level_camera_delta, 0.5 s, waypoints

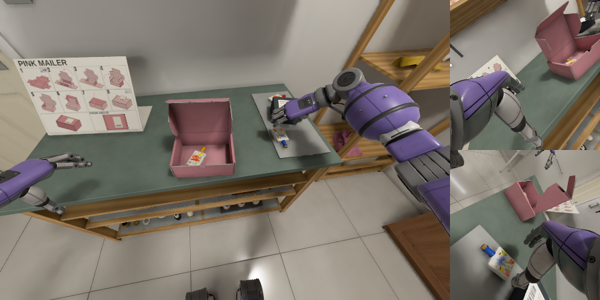R 241 418 468, -7 91 40, -99 0 -16, 73, tips 15 3 125, 21 91 125, 4 91 125, -13 91 121. L -381 363 174, 5 97 26, -18 26 -95, 96, tips 15 12 123, 21 -105 124, 4 -106 125, -12 -107 122. Base. Head -9 52. Camera 1268, 0 78 62, 100 0 0

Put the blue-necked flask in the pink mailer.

R503557501500500500492t500503500i500495500m500495500r500495500 L500500500500500500500t500500500i500500500m500500500r499500500 B500500500
